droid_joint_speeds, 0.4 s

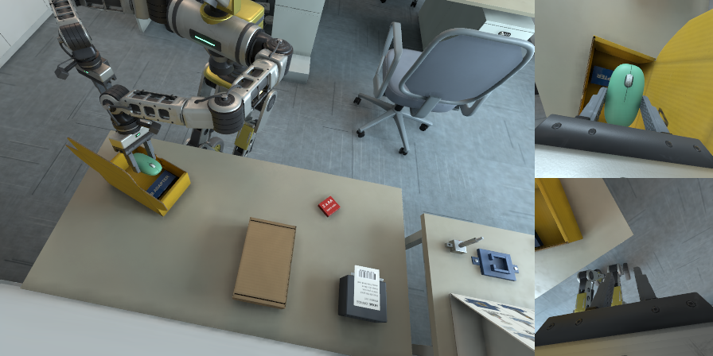R joints 98 63 -88 123 98 -95 60, 360 -240 183, 0 0 -100, 0 -100 0, 35. L joints 97 6 -98 80 81 -96 167, 495 20 155, 23 27 -94, 97 2 25, 57. Torso joints 337. Base. Camera 727 512 916, -45 -16 -88, -49 87 9

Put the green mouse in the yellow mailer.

[0.00, 0.00, 0.00, 0.00, 0.00, 0.00, 0.00, 0.68, -0.19, -0.61, -0.04, -0.84, -0.15, 0.13, -0.25, 0.51, 0.001, 0.000, 0.000, 0.000]
